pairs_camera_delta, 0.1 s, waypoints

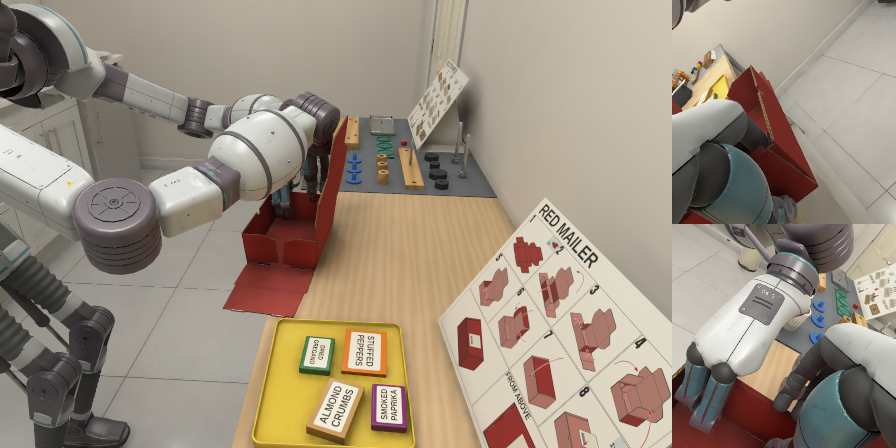R -52 -83 1210, -2 87 49, 15 -48 87, 29, tips 21 33 153, 30 82 154, 5 83 155. L -126 -35 1285, 10 93 36, 20 -37 91, 5, tips 21 -51 152, 30 -77 154, 6 -77 154. Base. Camera 1460, 3 -88 -47

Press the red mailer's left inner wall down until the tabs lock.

R: position x=+0 y=+19 z=+7 rotation rx=-1.1 ry=-0.2 rz=+0.5 grip=+3 thumb thumb_x=+0 thumb_y=-1 thumb_z=+0 index index_x=+0 index_y=+1 index_z=+0 middle middle_x=+0 middle_y=+1 middle_z=+0 | L: position x=+1 y=+0 z=+1 rotation rx=+0.0 ry=+0.0 rz=+0.2 grip=-5 thumb thumb_x=+2 thumb_y=-18 thumb_z=-7 index index_x=+0 index_y=+12 index_z=-4 middle middle_x=+0 middle_y=+6 middle_z=-2 | base forward=+0 left=+0 turn_left=+0.0
